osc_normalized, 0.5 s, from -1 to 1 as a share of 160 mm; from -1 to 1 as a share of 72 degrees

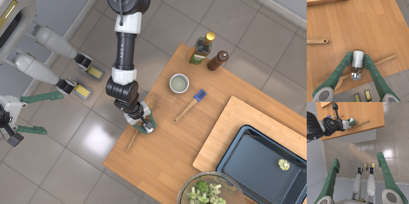R 411 -140 315, 32 27 -91, 5 -96 -27, 124. L 708 -17 28, 48 -21 -85, -40 -92 0, 39. Camera 706 25 1019, -4 7 -100, 84 54 0

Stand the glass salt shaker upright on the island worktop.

[0.000, 0.000, 0.000, 0.000, 0.000, 0.000, -1.00, -0.001, -0.001, 0.199, 0.000, 0.000, 0.000, 1.00]
